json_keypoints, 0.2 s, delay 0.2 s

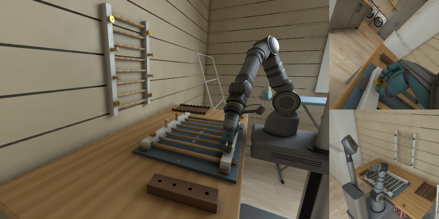R 249 410 63, 1 13 -99, 17 98 13, 18, tips 11 24 104, 20 54 106, 5 54 105. Base. Camera 207 930 309, 46 -85 -24, -88 -47 0
{"arm": {"points": [248.4, 395.2, 182.0, 246.1, 391.8, 60.5, 252.5, 429.0, 65.3], "thumb": [11.2, 23.7, 104.1], "index": [20.2, 54.3, 106.1], "middle": [4.5, 54.3, 105.1]}, "base": [0.0, 0.0, 0.000]}

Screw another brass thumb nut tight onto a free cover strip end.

{"arm": {"points": [244.9, 396.2, 183.5, 245.6, 400.3, 63.1, 254.2, 421.3, 66.0], "thumb": [16.5, 37.7, 100.1], "index": [18.2, 42.4, 102.2], "middle": [4.5, 49.2, 103.1]}}
